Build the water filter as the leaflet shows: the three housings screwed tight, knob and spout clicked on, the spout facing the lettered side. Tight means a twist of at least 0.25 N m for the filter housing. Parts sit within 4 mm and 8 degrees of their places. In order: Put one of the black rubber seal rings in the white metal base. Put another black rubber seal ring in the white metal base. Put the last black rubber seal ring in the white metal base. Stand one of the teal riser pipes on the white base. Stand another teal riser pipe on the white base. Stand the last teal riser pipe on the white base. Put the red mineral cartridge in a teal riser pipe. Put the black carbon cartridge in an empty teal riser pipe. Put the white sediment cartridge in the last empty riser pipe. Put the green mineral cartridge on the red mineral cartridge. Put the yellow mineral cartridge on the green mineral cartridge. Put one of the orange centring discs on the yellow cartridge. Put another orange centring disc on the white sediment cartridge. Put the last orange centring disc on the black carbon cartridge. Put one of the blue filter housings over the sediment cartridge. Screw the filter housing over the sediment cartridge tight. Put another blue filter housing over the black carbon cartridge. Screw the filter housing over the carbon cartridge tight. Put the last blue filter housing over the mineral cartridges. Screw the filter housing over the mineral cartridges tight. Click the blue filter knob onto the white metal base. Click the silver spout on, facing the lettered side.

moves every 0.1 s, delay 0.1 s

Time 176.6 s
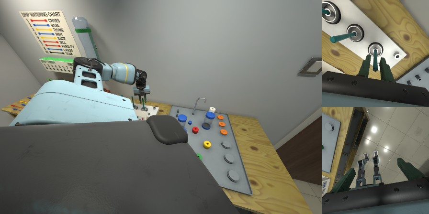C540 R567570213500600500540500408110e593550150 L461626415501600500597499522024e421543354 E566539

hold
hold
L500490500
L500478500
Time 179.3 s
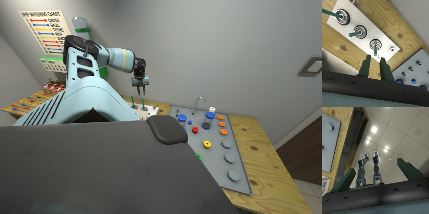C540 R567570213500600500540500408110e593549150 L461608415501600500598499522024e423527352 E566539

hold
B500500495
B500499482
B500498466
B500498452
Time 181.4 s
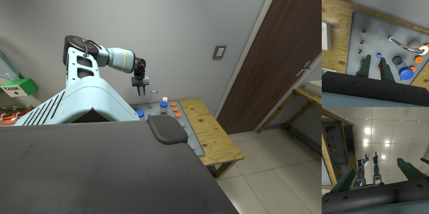C540 R567570213500600500540500408110e593549150 L461609414501600501598499521025e423527352 E566539

L519517477500513500500
L523520473500515500500
L525522471500517500500
L525521471500517500500
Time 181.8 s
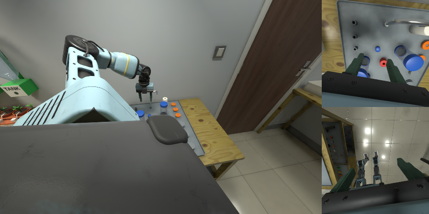C540 R567570213500600500540500408110e593549150 L470617404501600500600499500060e423527352 E566539

L524522472500516500500
L523523473500516500500
L521525476499516500500
L518525480499514500500
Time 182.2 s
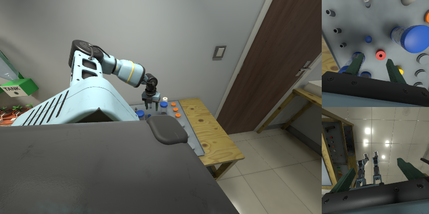C540 R567570213500600500540500408110e593549150 L480627391500600500597500475060e425530354 E566539

L512522487500510500500
L506518492500507500500
L502510497
L500503500500501500500
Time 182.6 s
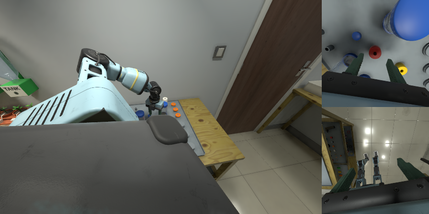C540 R567570213500600500540500408110e593549150 L485636386500600500592500462060e427537357 E566539

hold
hold
L499514499
L499527499
L500528499
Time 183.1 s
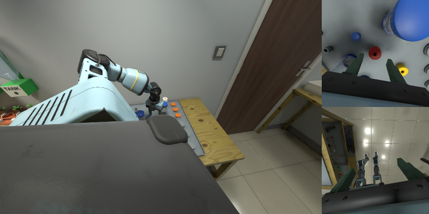C540 R567570213500600500540500408110e593549150 L485638386500600500592500462060e428539357 E566539

L500520501
L499511500
hold
hold
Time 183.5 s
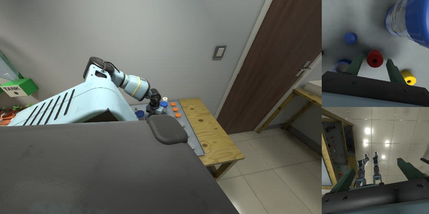C540 R567570213500600500540500408110e593549150 L484647386500600500592500462060e430545358 E566539

L500500500500500499474
hold
hold
hold
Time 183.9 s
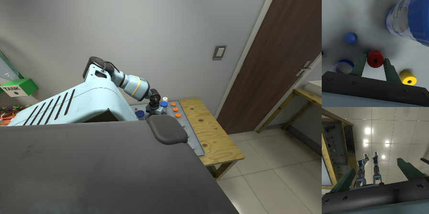C540 R567570213500600500540500408110e593549150 L484647386501600500592499462040e429545358 E566539

hold
L500499500500500500494
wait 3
L500489500
L500476500
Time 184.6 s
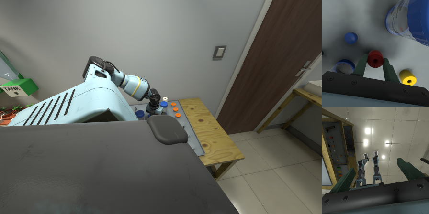C540 R567570213500600500540500408110e593549150 L484647386501600500592499462040e429544358 E566539

L500464500
L500457499
L501453500e491474491
L500454500e490477490
